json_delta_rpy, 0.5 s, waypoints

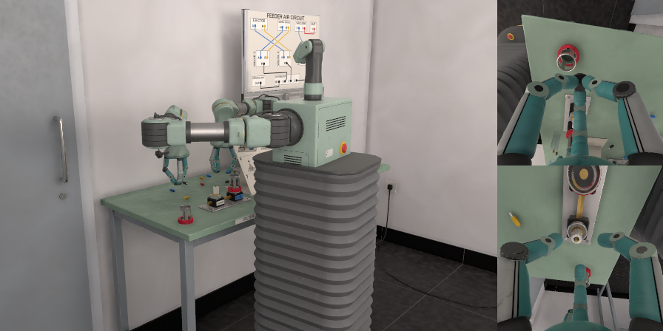R 438 10 168, 4 2 -100, -86 50 -2, 53, tips 0 -35 147, 30 17 147, -30 17 147. L 461 242 162, 0 0 -100, 86 50 1, 7, tips 0 11 146, 10 -6 145, -10 -6 145. Base. Camera -776 1480 632, 57 -79 -23, -81 -59 0

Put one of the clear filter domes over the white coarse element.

{"right": {"position": {"x": -65.8, "y": -128.4, "z": 9.3}, "rotation": {"roll": -1.2, "pitch": 1.7, "yaw": 0.0}, "thumb": {"thumb_x": 0.0, "thumb_y": -0.1, "thumb_z": 0.0}, "index": {"index_x": -0.3, "index_y": -0.4, "index_z": 0.0}, "middle": {"middle_x": -0.1, "middle_y": 0.1, "middle_z": -0.1}}, "left": {"position": {"x": -10.1, "y": -171.2, "z": -14.4}, "rotation": {"roll": -0.3, "pitch": 0.0, "yaw": 0.0}, "grip": 0.17, "thumb": {"thumb_x": 0.0, "thumb_y": -23.3, "thumb_z": -14.3}, "index": {"index_x": -32.0, "index_y": 17.0, "index_z": -29.0}, "middle": {"middle_x": 30.0, "middle_y": 17.0, "middle_z": -26.0}}, "base": {"forward": 0.1, "left": 0.0, "turn_left": 0.0}}
